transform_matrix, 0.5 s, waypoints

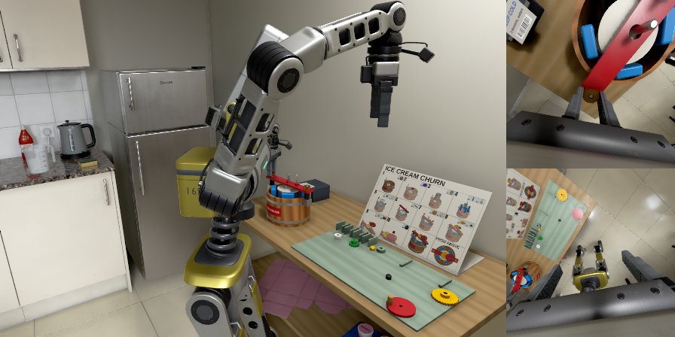R 392 -101 575, 0 0 -100, 0 -100 0, 110. L 47 631 190, 0 0 -100, -37 -93 0, 27. Base. Camera 256 -942 712, -18 94 -30, 98 18 -2
right matrix: 1.000 -0.001 0.001 0.392 -0.001 -1.000 0.001 -0.101 0.001 -0.001 -1.000 0.575; gripper: 0.110
left matrix: 0.931 -0.365 -0.004 0.047 -0.365 -0.931 -0.004 0.631 -0.002 0.005 -1.000 0.190; gripper: 0.027
base: 0.000 0.000 0.000

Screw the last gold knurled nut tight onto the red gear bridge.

right matrix: 1.000 -0.001 0.001 0.392 -0.001 -1.000 0.000 -0.100 0.001 0.000 -1.000 0.575
left matrix: 0.676 -0.737 -0.005 0.047 -0.737 -0.676 -0.003 0.632 -0.001 0.005 -1.000 0.189; gripper: 0.021
